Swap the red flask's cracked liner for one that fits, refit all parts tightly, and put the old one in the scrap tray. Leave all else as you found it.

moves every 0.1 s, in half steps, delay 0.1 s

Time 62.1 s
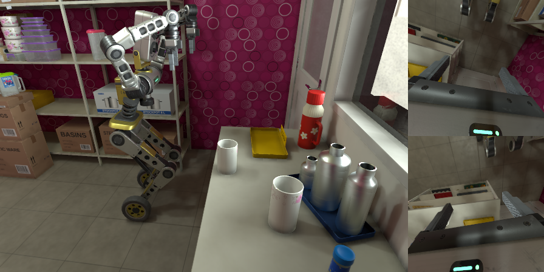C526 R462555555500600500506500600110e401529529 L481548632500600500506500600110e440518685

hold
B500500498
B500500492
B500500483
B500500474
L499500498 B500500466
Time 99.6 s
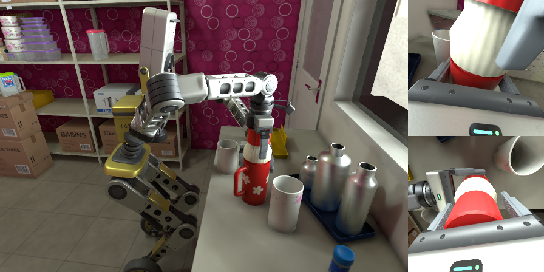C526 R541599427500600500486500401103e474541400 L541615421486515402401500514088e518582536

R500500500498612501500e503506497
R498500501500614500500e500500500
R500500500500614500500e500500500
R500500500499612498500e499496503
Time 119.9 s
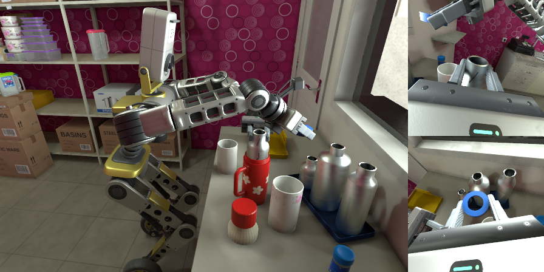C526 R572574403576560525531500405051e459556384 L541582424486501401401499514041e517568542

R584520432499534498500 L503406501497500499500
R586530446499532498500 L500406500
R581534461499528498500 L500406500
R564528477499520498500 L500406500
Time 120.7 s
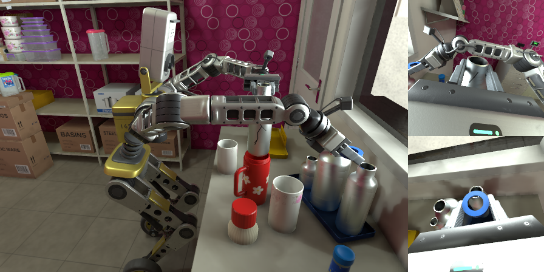C526 R595582389580560503503500400051e479552395 L542547426487501401401499513041e508549539

L530492572497492499500
L539516592499490498500
L539528597500490500500
L539538597500490500500
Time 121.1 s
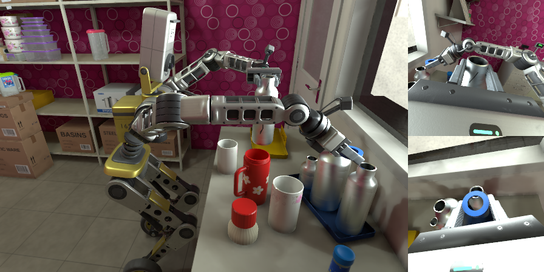C526 R595582389580560503503500400051e479552395 L550549443494500400400500506041e510547556

L541544596500490500500
L541546596500490500500
L541544596498490501500
L541546596498488501500
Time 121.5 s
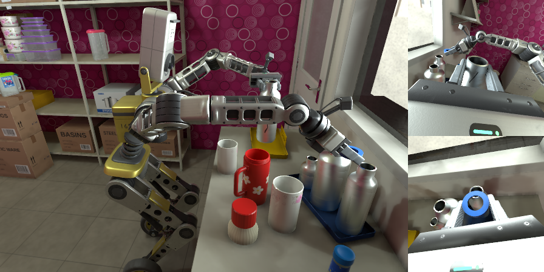C526 R595582389580560503503500400051e479552395 L560560466503500400400499497041e511551574

L542548593499488498500e498534572
L541550591499486498500
L543554591500484500500
L545556590500482500500
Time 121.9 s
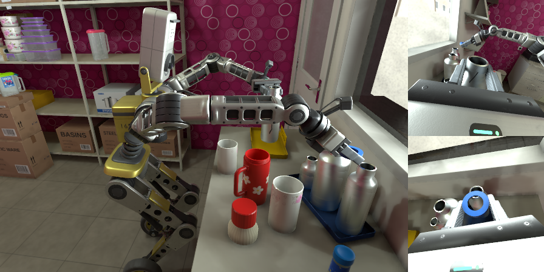C526 R595582389580560503503500400051e479552395 L569571486514500401401500486041e511558589

L544556588500482500500
L540560579500482500500
L535564568500484500500
L523568544498490501500
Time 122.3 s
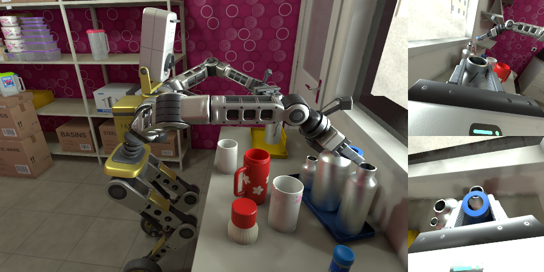C526 R595582389580560503503500400051e479552395 L577583501525500403403500475041e509566599

L513570525498494501500
L506558508
L501542502
L499518498
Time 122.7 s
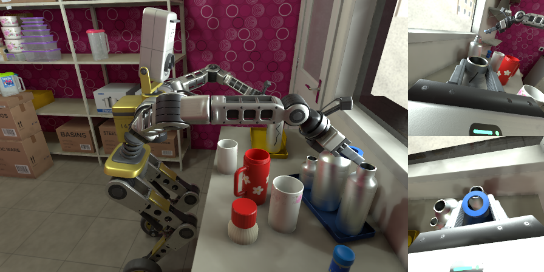C526 R595582389580560503503500400051e479552395 L579596504528499404404500472041e510574600

L499504498
hold
hold
R518502501 L500506500500500500540
R535506500 L500506500500500500540
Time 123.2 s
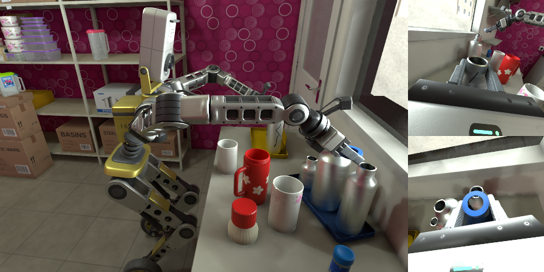C526 R596582389580560503503500400051e480552395 L579596504528500404404500472062e510574600

R548510501 L499506498501500502540
R555514501 L499506503501500502529
R549522503 L493506520
R536530502 L489506541
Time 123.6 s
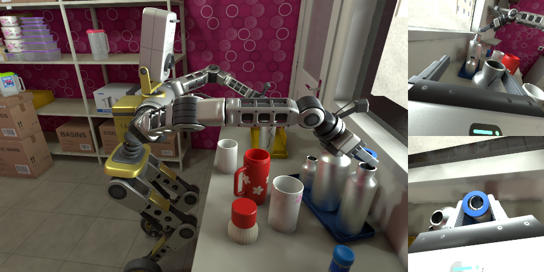C526 R607587389580560503503500400051e492557401 L578596506528499404404500472110e509574601

R518530501 L482506564
R506528499 L476504576
R502522499 L470498563503502501500
R500518500 L464486533504506500500
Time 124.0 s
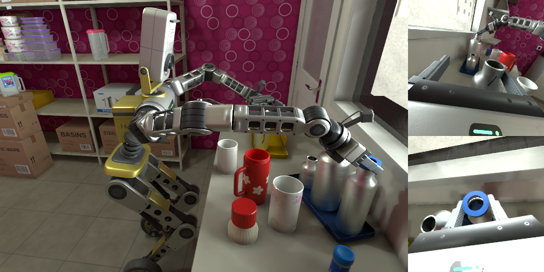C526 R609592389580560503503500400051e494560402 L572596519527501404404500473110e502572610

R500516500498500501500 L454466489504510500500
R497514499 L446450454504514500500
R500520500499500503500 L446454429505516502500
R500522500 L450458417505518502500
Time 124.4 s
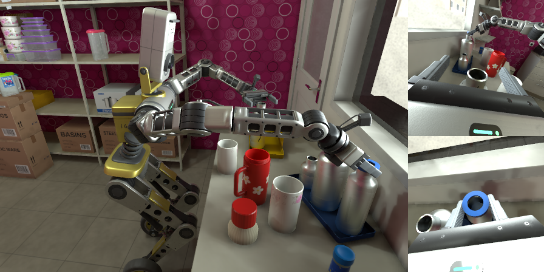C526 R609594389580560502503499400051e494561401 L561586509517504402401500483110e500565610

R500524500502500504500 L455472404507518501500
R500524500 L460490395507516501500
R502522499 L464508389505516502500
L470520389504516500500
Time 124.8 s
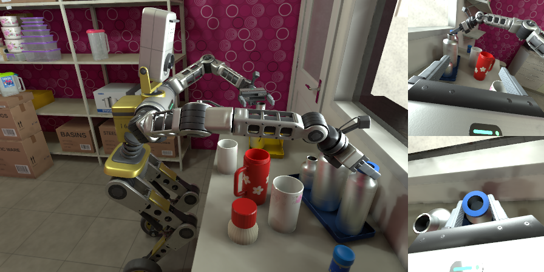C526 R609594389580560502503499400051e494561401 L553584490506508401400500494110e506560598

L477526388504514500500
L479532389506514499500
L481538393506514499500
L483540394504514500500
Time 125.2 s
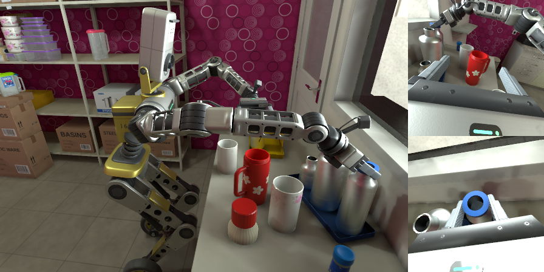C526 R609594389580560502503500400051e494561401 L548590467495512401400500505110e515562580

L485540398504512500500e527528410
L487540408504510500500
L492532430503506501500
L496522454502504499500
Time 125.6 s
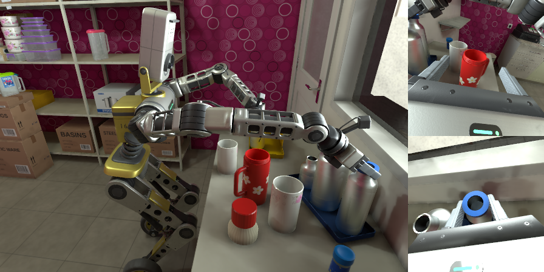C526 R609594389580560502503500400051e494561401 L544599446487515402401500513110e520567562

L499510477
hold
hold
hold
hold
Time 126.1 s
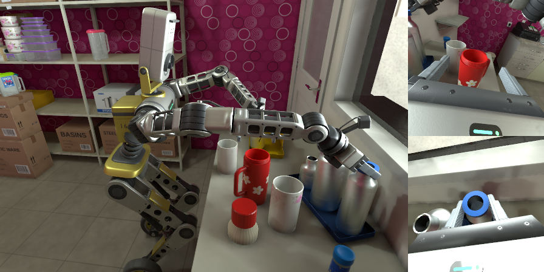C526 R609594389580560502503500400051e494561401 L544599445486515402401500514110e520568559

L504502498
L506504498
hold
hold
hold
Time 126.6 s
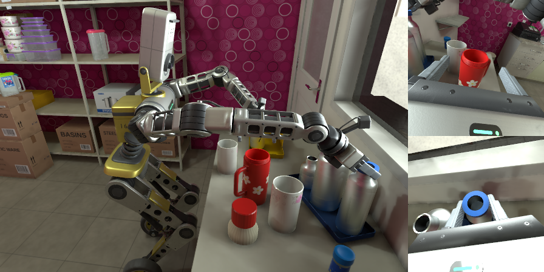C526 R609594389580560502503500400051e494561401 L544600445487515402401501514110e520568559

R500512500501500502534
R502502499500500500500
R504490498
R501492502
